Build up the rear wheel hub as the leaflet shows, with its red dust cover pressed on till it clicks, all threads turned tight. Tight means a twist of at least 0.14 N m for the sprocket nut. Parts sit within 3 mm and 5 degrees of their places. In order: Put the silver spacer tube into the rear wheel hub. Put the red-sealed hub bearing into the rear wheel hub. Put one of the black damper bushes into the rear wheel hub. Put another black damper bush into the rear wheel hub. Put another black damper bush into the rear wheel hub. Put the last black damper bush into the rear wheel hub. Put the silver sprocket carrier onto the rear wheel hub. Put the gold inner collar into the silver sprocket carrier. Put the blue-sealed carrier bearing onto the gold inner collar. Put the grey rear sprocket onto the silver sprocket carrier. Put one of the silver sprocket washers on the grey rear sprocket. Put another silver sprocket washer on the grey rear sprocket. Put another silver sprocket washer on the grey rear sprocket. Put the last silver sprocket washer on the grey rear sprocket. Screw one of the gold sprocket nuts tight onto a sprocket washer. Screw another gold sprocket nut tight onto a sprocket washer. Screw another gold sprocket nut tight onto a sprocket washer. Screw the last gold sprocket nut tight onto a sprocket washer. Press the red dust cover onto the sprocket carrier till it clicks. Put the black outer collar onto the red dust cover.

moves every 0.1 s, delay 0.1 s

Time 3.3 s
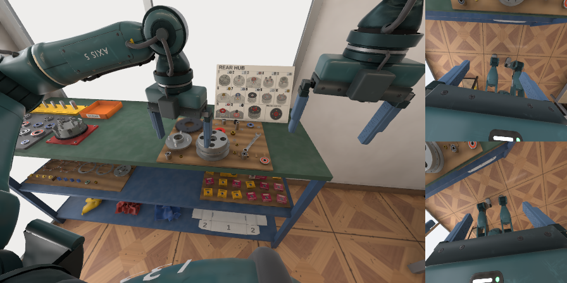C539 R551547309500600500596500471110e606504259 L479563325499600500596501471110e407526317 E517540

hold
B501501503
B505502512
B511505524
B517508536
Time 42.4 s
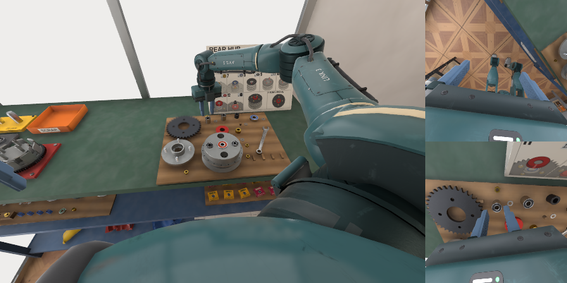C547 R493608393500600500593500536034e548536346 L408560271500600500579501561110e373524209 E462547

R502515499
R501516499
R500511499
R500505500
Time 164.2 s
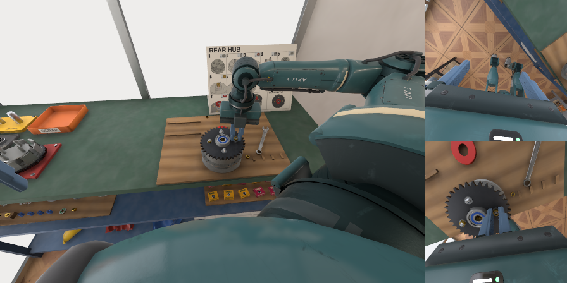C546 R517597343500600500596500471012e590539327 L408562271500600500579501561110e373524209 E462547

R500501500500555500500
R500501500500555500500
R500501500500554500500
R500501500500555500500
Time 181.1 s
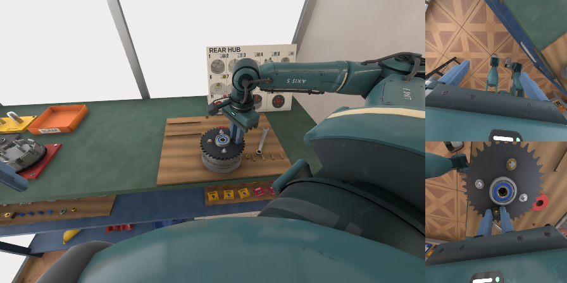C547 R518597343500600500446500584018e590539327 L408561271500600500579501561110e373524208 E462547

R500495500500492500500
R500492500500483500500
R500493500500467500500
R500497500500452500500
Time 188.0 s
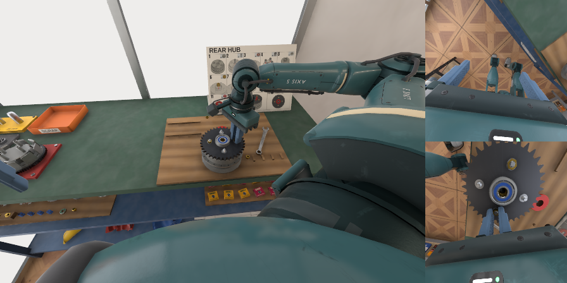C547 R518598343500600500446500584018e590540327 L408561271500600500579501561110e373524209 E462547

hold
R500499500500499500500
R500495500500492500500
R500491500500482500500
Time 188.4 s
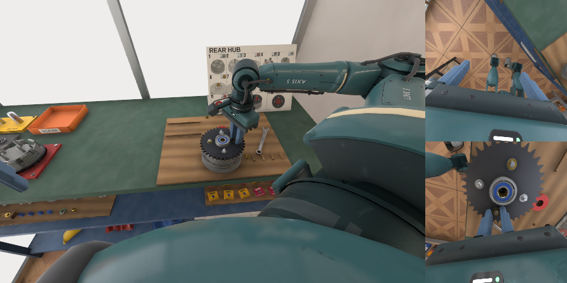C547 R518597343500600500444500583018e590539327 L408561271500600500579501561110e373524209 E462547

R500492500500466500500
R500497500500453500500
R500500500500445500500
R500500500500444500500
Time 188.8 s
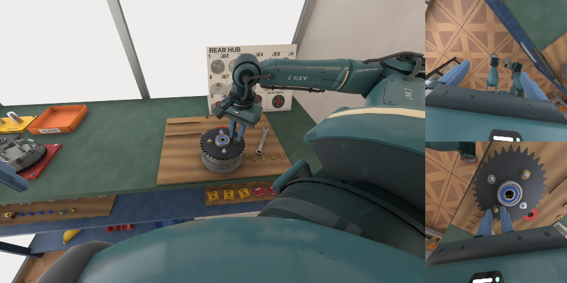C546 R518595343500600500409500542018e591539327 L408561271500600500579501561110e373524209 E462547

R500500500500444500500
R500500500500443500500
R500500500500444500500
R500500500500443500500
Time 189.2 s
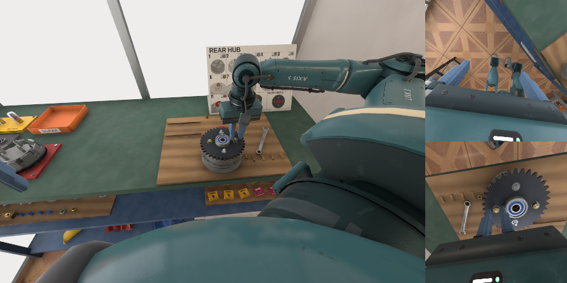C547 R518595343500600500408500462018e590540327 L408561271500600500579501561110e373524209 E462547

R500500500500443500500
R500500500500443500500
R500500500500443500500
R500500500500443500500e500496500 Le500501500
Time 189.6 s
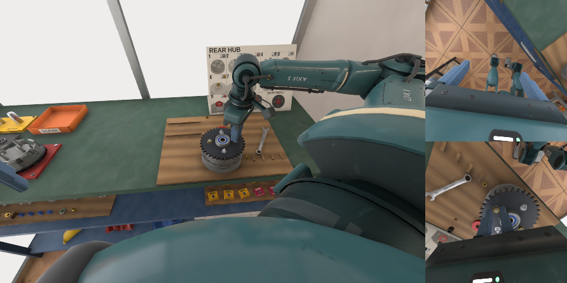C547 R518595343501600500465500406018e590540327 L408561271500600500579501561110e373524209 E462547

R500500500500443500500
R500500500500443500500
R500501500500443500500
R500500500500444500500
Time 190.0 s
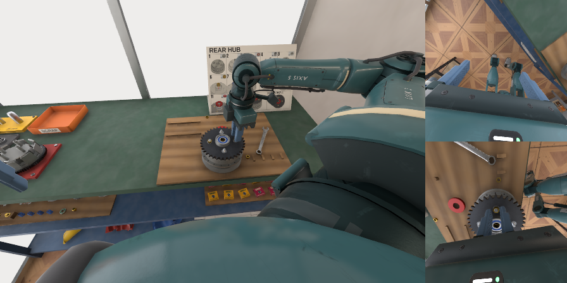C546 R518595343501600500545500411018e591539327 L408561271500600500579501561110e373524209 E462547

R500499500500443500500
R500500500500444500500
R500500500500443500500
R500500500500442500500
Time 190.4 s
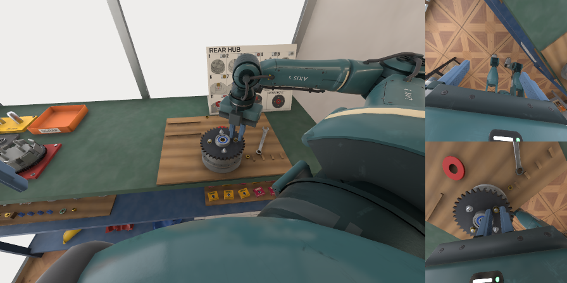C546 R518595343500600501596500472018e591540327 L408561271500600500579501561110e373524209 E462547

R500500500500442500500
R500500500500444500500
R500500501500444500500
R500501500500445499500e499497501 Le500500500
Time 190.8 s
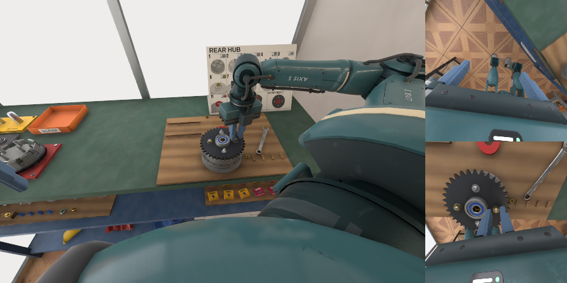C547 R517595343500600500585500553018e591540327 L408561271500600500579501561110e373524209 E462547

R500506500500459499500
R500509500500473500500
R500508500500487500500
hold
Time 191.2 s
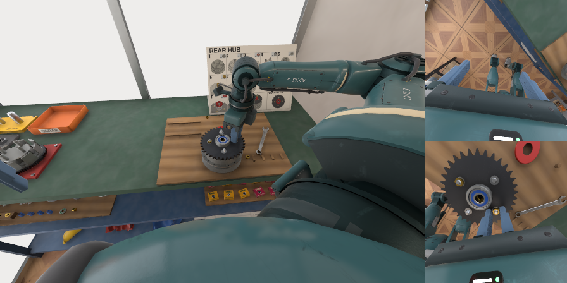C547 R518598343500600500546500589018e590540327 L408561271500600500579501561110e373524209 E462547

hold
R500500500500500500482
hold
hold
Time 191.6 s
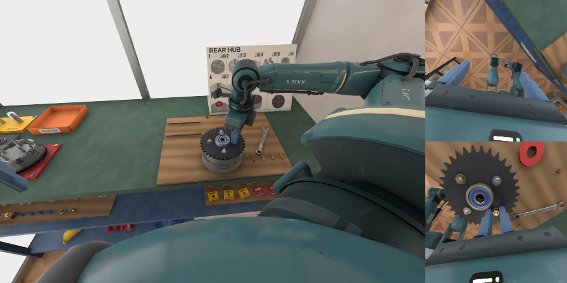C546 R517598343500600500545500589013e590540327 L408561271500600500579501561110e373524209 E462547

hold
R500500500500504500500
R500500500500523500500
R500500500500544500500
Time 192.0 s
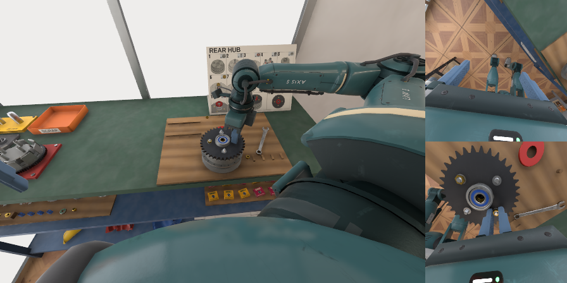C546 R517598343500600500550500587012e590540327 L408561271500600500579501561110e373524209 E462547

R500500500500555500500
R500500500500557500500
R500500500500557500500
R500500500500557500500
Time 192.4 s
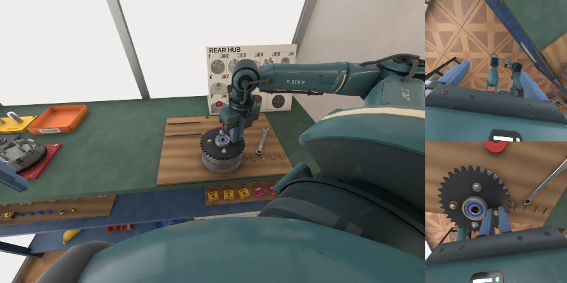C547 R517598343500600500597500526012e590540327 L408561271500600500579501561110e373524209 E462547

R500500500500557500500
R500500500500557500500
R500500500500557500500
R500500500500558500500e501497500 Le500501500
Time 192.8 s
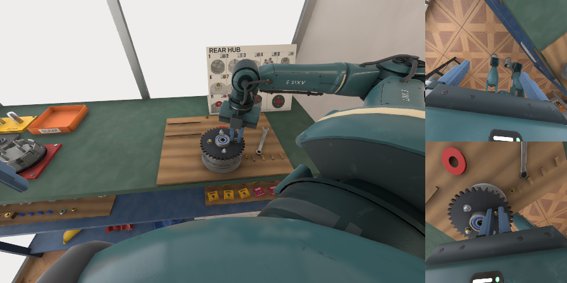C547 R518598343500600500585500447012e590541327 L408561271500600500579501561110e373524209 E462547

R500500500500558500500
R500500500500557500500
R500500500500556500500
R500500500500556500500
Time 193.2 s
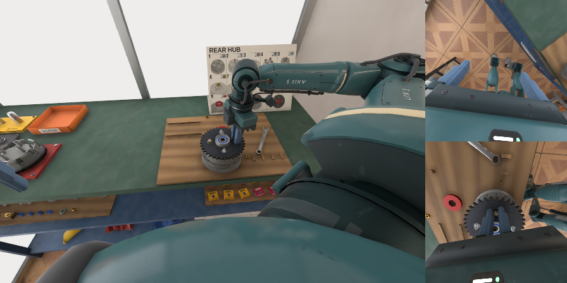C546 R518598343500600500517500402012e590540327 L408561271500600500579501561110e373525209 E462547

R500500500500558500500
R500500500500557500500
R500499500500558500500
R500499500500557500500
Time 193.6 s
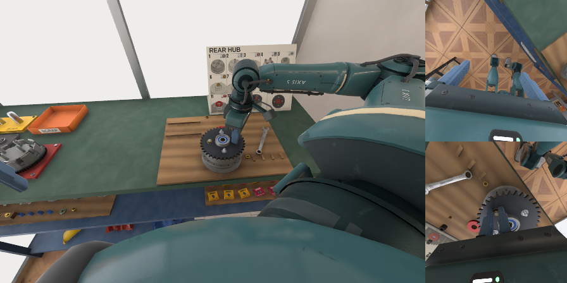C546 R518598343500600500439500421012e591540327 L408561271500600500579501561110e373525209 E462547

R500499500500557500500
R500499500500557500500e500497501
R500499500500557500500
R500499500500557500500
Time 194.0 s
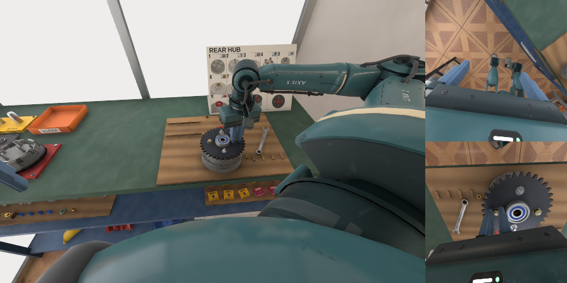C547 R518599343500600500400500492012e591540327 L408562271500600500579501561110e373525209 E462547

R500499500500557500500
R500499500500558500500
R500499500500557500500
R500499500500555500500
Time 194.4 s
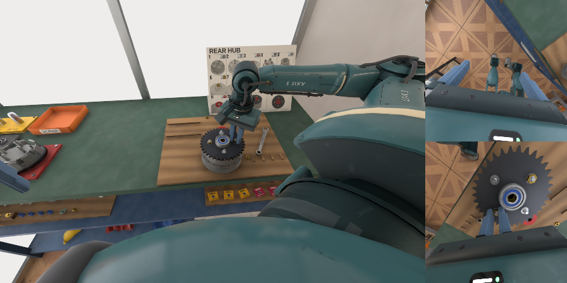C547 R518599343500600500426500568012e591541327 L408562271500600499579501561110e373525209 E462547

R500499500500545500500
R501499501500531500500
R500499500500517500500
hold
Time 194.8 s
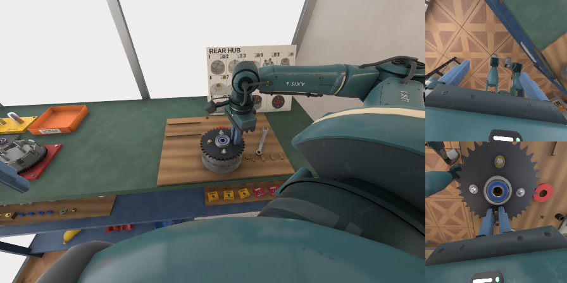C547 R518599343500600500472500596013e591541327 L408562271500600500579501561110e373525209 E462547

R500499500
hold
hold
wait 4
R501499501500507500500
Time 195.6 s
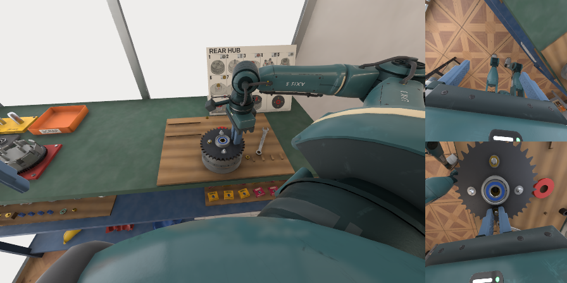C547 R518599343500600500475500597013e591541327 L408562271500600500579501561110e373525209 E462547

R501499501500512500500
R500499500500510500500
hold
R500499500500502500500
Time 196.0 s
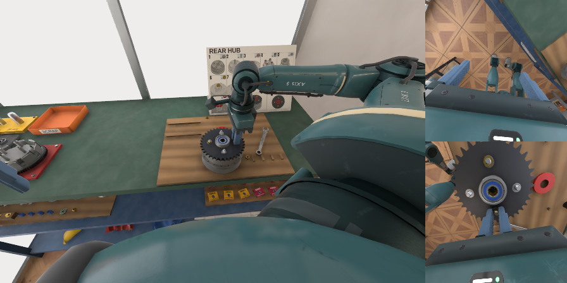C547 R518599343500600500485500599013e591541327 L408562271500600500579501561110e373525209 E462547

hold
R500499501500501500510
R500499501500501500505
hold
R500500499
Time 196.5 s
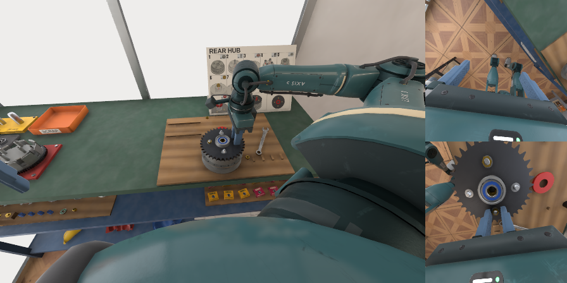C546 R518598343500600500486500599018e591541327 L408562271500600500579501561110e373525209 E462547

hold
hold
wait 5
R500501500
hold
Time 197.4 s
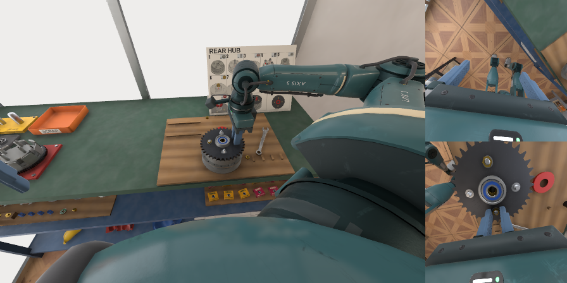C547 R518599343500600500486500599018e591541327 L408562271500600500579501561110e373525209 E462547

hold
hold
R500491500500496500500
R499483502500490500505
R495481510500473500500
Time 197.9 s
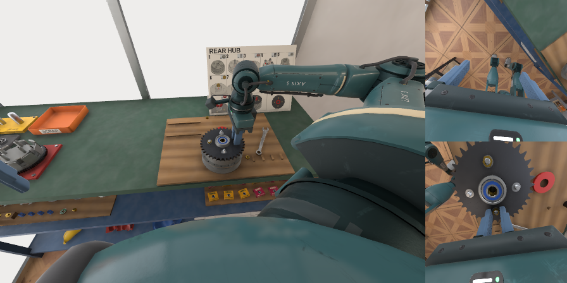C547 R518596343500600500482500598018e591541327 L408562271500600500579501561110e373525209 E462547

R492486519500457500500
R490492524500449500500
R488497526500448500500
R488501527500447500500
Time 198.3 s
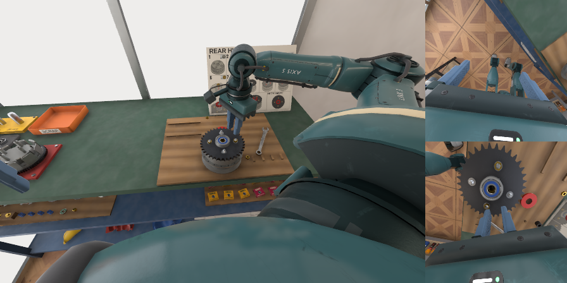C547 R514591351500600500429500571023e585541331 L408562271500600500579501561110e373525209 E462547

R488503527501447500500e484498512
R489504527501447500500e484498510
R489504526501447500500
R489505526500447500500
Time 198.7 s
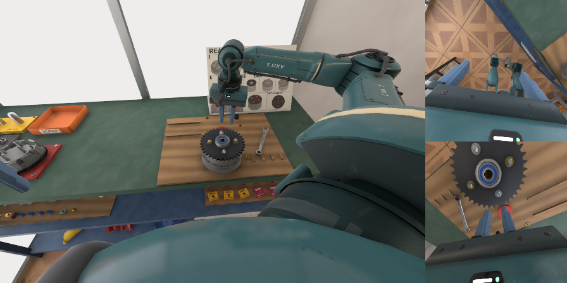C546 R509592363500600500400500501023e578541336 L408562271500600500579501561110e373525209 E462547

R488506526500447500500
R488507526500447500500
R488508526501447500500
R489508525501447501500
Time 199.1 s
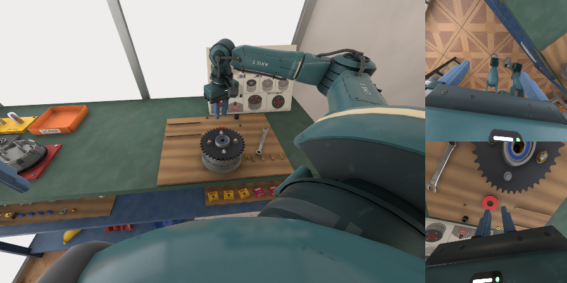C547 R505595374501600500427500431023e570543340 L408562271500600500579501561110e373525209 E462547

R489508525500447500500
R489509526500447500500e479501507
R489510525500447500500e478499507
R489511525501446500500
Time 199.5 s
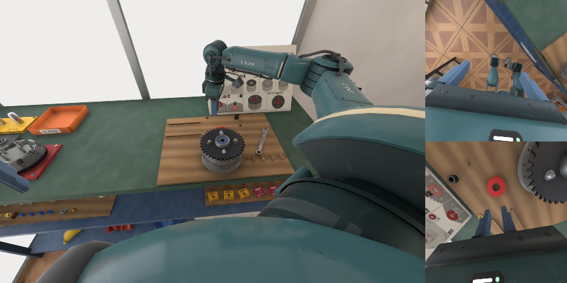C547 R500599384500600499495500400023e561544343 L408562271500600500579501561110e373525209 E462547

R489511525501447500500
R490512524500448500500
R490514523500447500500
R490516522501446500500
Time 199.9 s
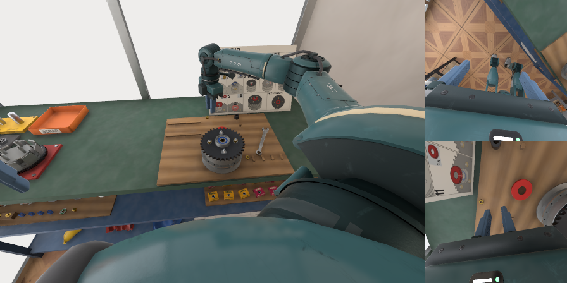C547 R496604395500600500566499425023e550546345 L408562271500600500579501561110e373525209 E462547

R491518520501448500500
R494520515500455500500
R496520510500464500500
R498513504500480500500
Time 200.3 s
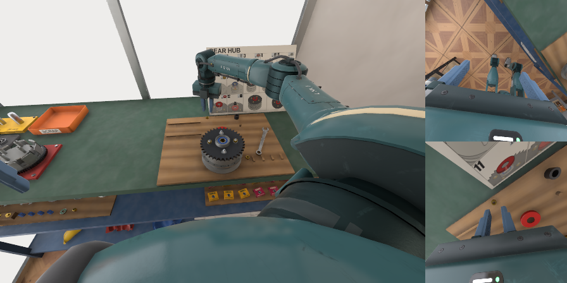C547 R493612402500600500599500484023e541549346 L408562271500600500579501561110e373525209 E462547

R499505501501493500500
R500500500501499500500
hold
hold
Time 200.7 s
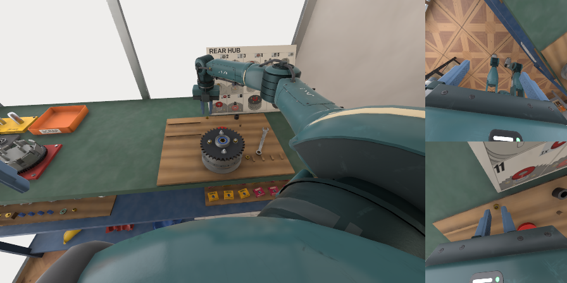C546 R492614403500600500600500496023e540550346 L408562271500600500579501561110e373525209 E462547

hold
hold
R500505501
R501512501500501500500
R501517500
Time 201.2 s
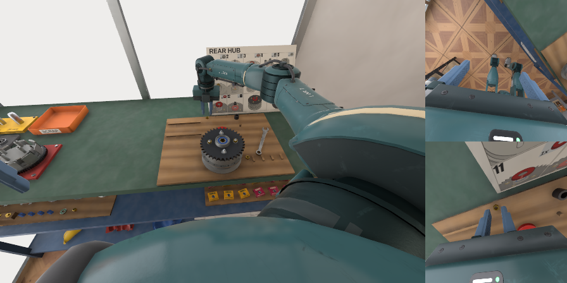C546 R492616403500600500600500495023e540551346 L408562271500600500579501561110e373525209 E462547

R500517500500501500500
R500512500
hold
hold
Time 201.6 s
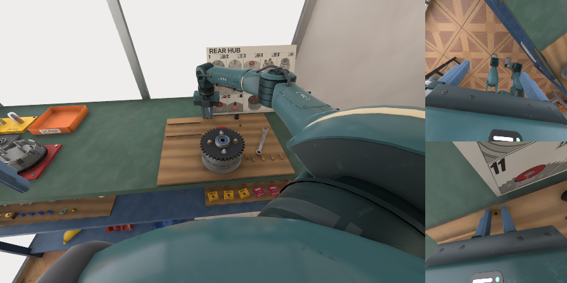C547 R493621403500600500600500494023e539553345 L408562271500600500579501561110e373525209 E462547

R500500500500500500477
hold
hold
hold
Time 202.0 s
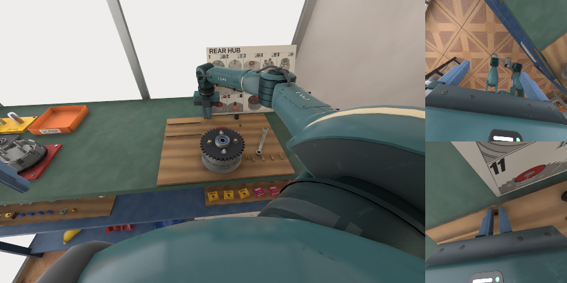C547 R493621403500600500600500494013e539553345 L408562271500600500579501561110e373525209 E462547

hold
hold
R501493497500497500500
R502485493500493500500
R505480486500488500500
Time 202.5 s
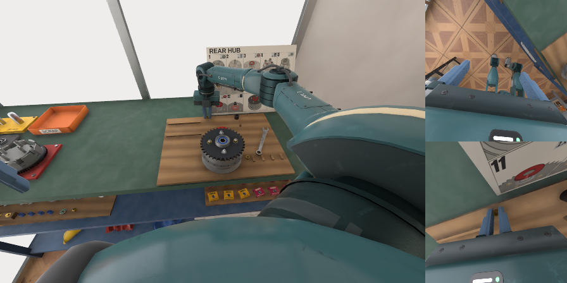C547 R493618402500600501600500499012e541552345 L408562271500600500579501561110e373525209 E462547

R506479479499483500500
R507479475499481500500
R507480474499481500500
R508481473500480500500
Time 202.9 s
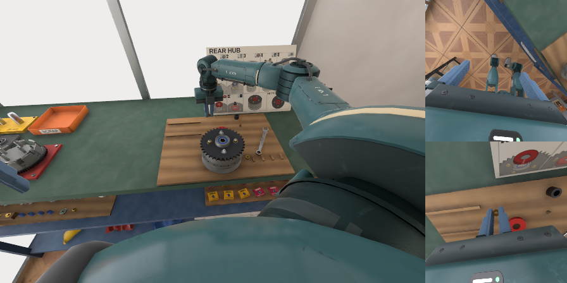C547 R496610392500600500597500525012e553548345 L408562271500600500579501561110e373525209 E462547

R508481473500480500500
R508482473499481500500
R507482473499481500500
R507483473499481500500
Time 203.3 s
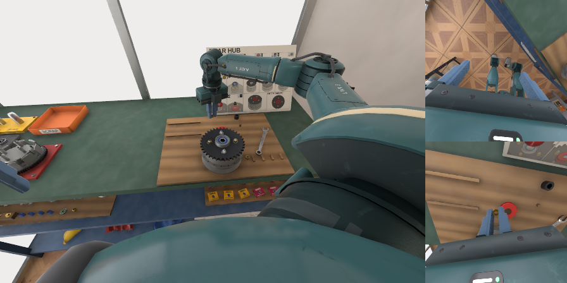C547 R499602381500600501586500551012e563545342 L408562271500600500579501561110e373525209 E462547

R508483472500481500500
R508484472500481500500
R508485472499481499500
R508487471499481499500
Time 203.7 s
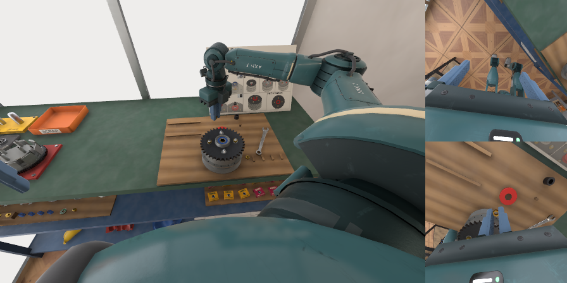C546 R502595369500600501568499573012e571542340 L408562271500600500579501561110e373525209 E462547

R508488470499481500500
R509492470500481500500
R509498472500482500500
R506506480499486500500
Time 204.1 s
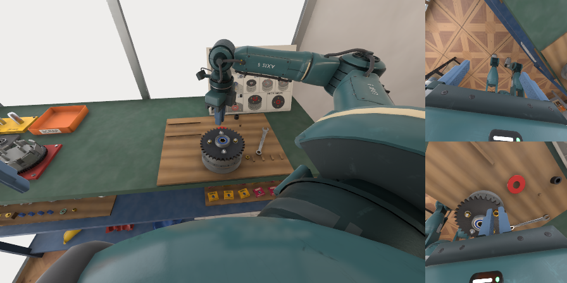C546 R505592356500600501545499589012e578541336 L408562271500600500579501561110e373525209 E462547

R502511490499491500500
R500509497
hold
hold
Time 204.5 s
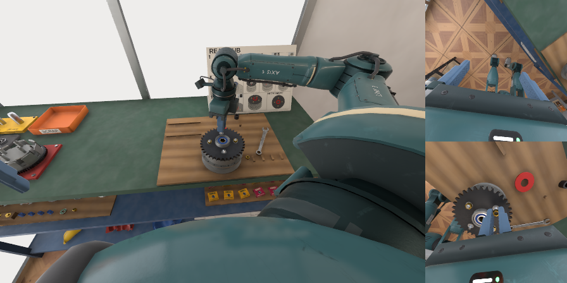C546 R506595353500600500538500593012e579542336 L408562271500600500579501561110e373525209 E462547

R500500500
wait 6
R500500499
hold
hold
hold
R500505500e501498500
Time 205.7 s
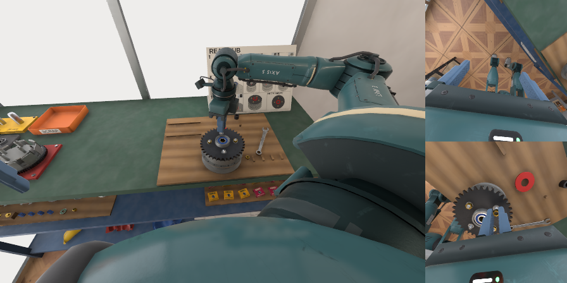C546 R506595353500600500538500593012e579542336 L408562271500600500579501561110e373525209 E462547

R500509500e500498500
R500507500
R500505500
R500503499
